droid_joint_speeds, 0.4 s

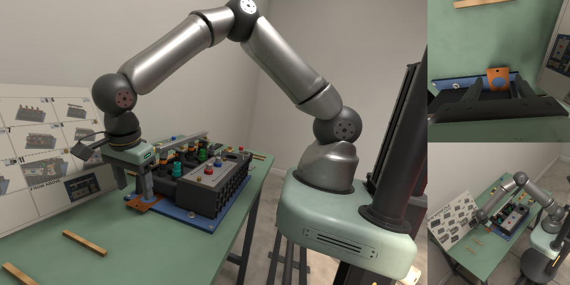R joints -13 47 40 96 -43 64 -18, 457 304 58, -1 -24 -97, 100 -2 0, 70. Torso joints 544. Base. Camera 135 655 311, 35 -90 -26, -91 -39 12

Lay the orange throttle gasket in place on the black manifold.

[-0.02, 0.08, -0.08, 0.06, -0.07, -0.14, 0.06, 0.37, 0.000, 0.000, 0.000, 0.000]
